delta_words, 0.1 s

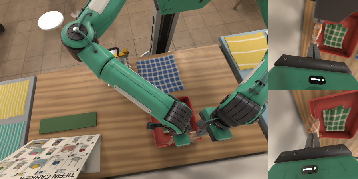R 153 563 1, 26 93 -24, -13 28 95, 5. L 242 566 13, -18 94 -30, -14 28 95, 2. Base. Camera 763, -6 93 36, 100 6 0

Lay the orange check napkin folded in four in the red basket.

R left 3 down 24 tipnear 3 tipright 1 close 1 L left 2 down 24 near 1 tipnear 3 tipright 1 close 2 B500500500
